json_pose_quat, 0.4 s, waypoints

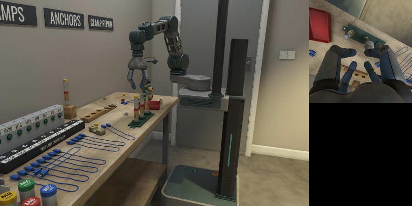R 356 328 191, 0 0 -100, 33 94 0, 38, tips 0 -29 156, 28 0 156, 0 28 156, -27 0 156. Base. Camera -161 1585 452, 30 -92 -26, -95 -32 1
{"arm": {"position": [0.356, 0.328, 0.191], "rotation": [0.001, -0.167, -0.986, 0.000], "gripper": 0.038, "thumb": [0.000, -0.029, 0.156], "index": [0.028, 0.000, 0.156], "middle": [0.000, 0.028, 0.156], "ring": [-0.027, 0.000, 0.156]}, "base": [0.000, 0.000, 0.000]}

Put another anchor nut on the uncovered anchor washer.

{"arm": {"position": [0.402, 0.312, 0.158], "rotation": [0.002, 0.084, -0.996, 0.000], "gripper": 0.042, "thumb": [0.000, -0.030, 0.157], "index": [0.031, 0.000, 0.158], "middle": [0.000, 0.031, 0.158], "ring": [-0.030, 0.000, 0.158]}}
